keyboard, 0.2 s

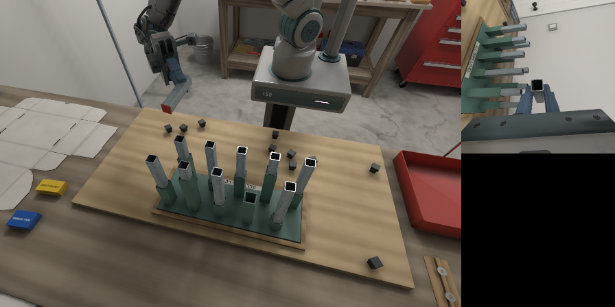R -113 279 433, 46 12 -88, 4 -99 -12, 19. Base. Camera 559, -1 77 63, 100 1 0

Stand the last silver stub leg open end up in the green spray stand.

> d24 r29 s30 i6 e11 l13 x19
